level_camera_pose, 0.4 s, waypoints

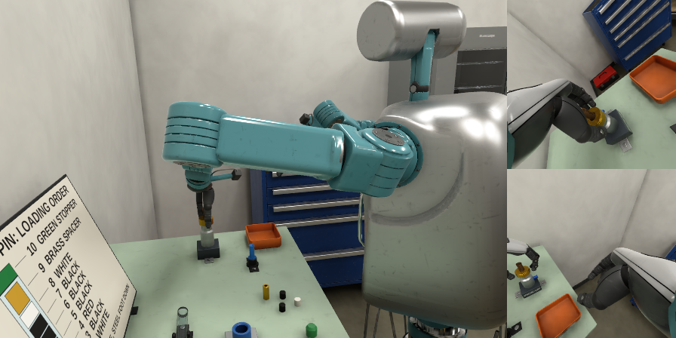R 48 299 1054, -43 84 -34, -63 0 78, 20, tips 15 22 124, 15 71 125, 6 43 74. L -143 389 924, 0 100 0, 24 0 -97, 44, tips 16 -17 124, 21 -76 125, 4 -76 125. Base. Camera 493, -1 27 96, 100 4 0
R512575514457584466437500578020t500500500i500500500m500500500 L464597481500600500524500403044t500500500i500500500m500500500 B500500500

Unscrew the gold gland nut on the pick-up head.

R512575513458584466437500578021m500500499 L464597481500600499467499405044t500501500
